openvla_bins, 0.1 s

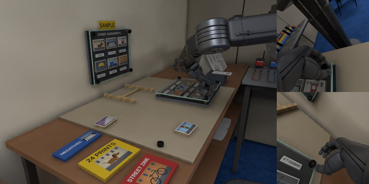R 266 -142 1302, 2 95 32, -78 -18 60, 26, tips 12 20 104, 20 58 105, 5 59 105, -8 34 55, -18 33 50. L 318 21 950, 2 94 33, -100 3 0, 14, tips 18 -26 104, 20 -52 104, 5 -54 105, -8 -34 48, -18 -34 43. Base. Camera 394, -2 -95 -32

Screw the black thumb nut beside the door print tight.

128 128 128 128 128 128 82 128 128 128 128 128 128 128 128 128 128 128 128 128 128 128 128 128 128 127 93 116 53 128 128 128 128 127 128 128 127 128 128 128 128 128 128 128 128 128 128
